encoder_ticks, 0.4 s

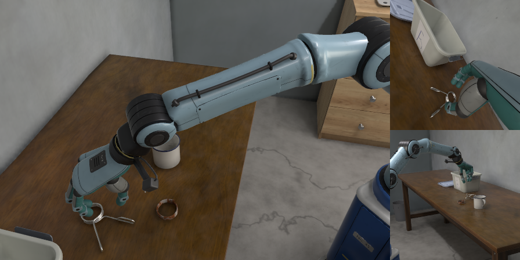R joints -75 34 12 59 -15 39 5, 505 855 142, 18 -5 -98, 27 96 1, 50, tips 18 22 148, 28 90 149, 7 90 149, -12 48 79, -26 46 71. Camera 15 902 741, 65 -38 -66, -51 -86 -1
1193,2430,2183,2715,1882,2493,2109,50,18,22,148,28,90,149,7,90,149,-12,48,79,-26,46,71

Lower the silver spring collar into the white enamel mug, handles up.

1196,2510,2178,2664,1985,2450,1922,50,18,22,148,28,90,149,7,90,149,-12,49,78,-25,46,72
